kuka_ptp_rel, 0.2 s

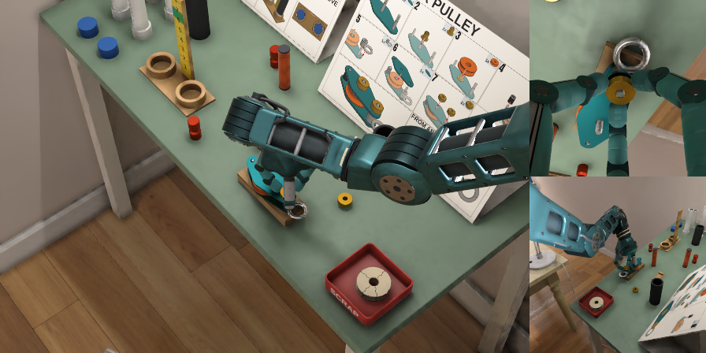R joints -17 39 50 -36 -107 -66, 545 78 64, 0 0 -100, 22 98 0, 25, tips 0 -19 151, 20 11 152, -18 10 152. Torso joints 706. Base. Camera -105 724 1316, 45 -41 -80, -70 -71 -3

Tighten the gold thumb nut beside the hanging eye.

PTP_REL {A1 -0.78, A2 -4.96, A3 9.36, A4 -3.05, A5 7.11, A6 -16.39}
GRIP(29.0)
SET_thumb({thumb_x 0.0, thumb_y -2.1, thumb_z 0.2})
SET_index({index_x 2.6, index_y 1.9, index_z 0.4})
SET_middle({middle_x -1.9, middle_y 1.0, middle_z 0.3})
